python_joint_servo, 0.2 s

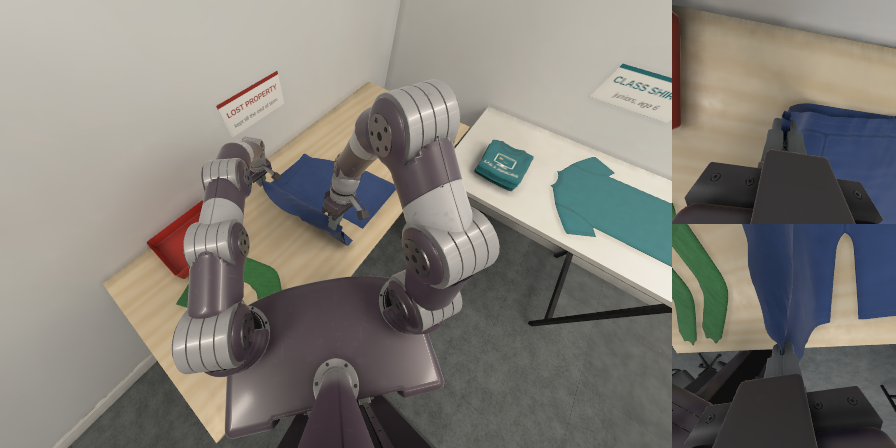R joints -13 14 30 109 24 36 -46, 347 -68 966, -15 20 -97, 61 -75 -26, 4. L joints -4 76 2 47 -14 45 51, 664 188 855, 20 16 -97, 62 -78 0, 9. Torso joints 740. Base. Camera 8 -12 1597, 47 -9 -88, -18 -98 0
right.servo_j([-0.230, 0.237, 0.527, 1.901, 0.413, 0.622, -0.802])
right.gripper.move(0.004)
left.servo_j([-0.065, 1.332, 0.030, 0.819, -0.246, 0.782, 0.897])
left.gripper.move(0.009)
torso.move(0.740)
base.move(0.000, 0.000, 0.000)

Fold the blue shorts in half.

right.servo_j([-0.227, 0.239, 0.526, 1.899, 0.414, 0.625, -0.806])
right.gripper.move(0.000)
left.servo_j([-0.066, 1.336, 0.028, 0.815, -0.247, 0.784, 0.898])
left.gripper.move(0.004)
base.move(0.002, -0.002, 0.000)
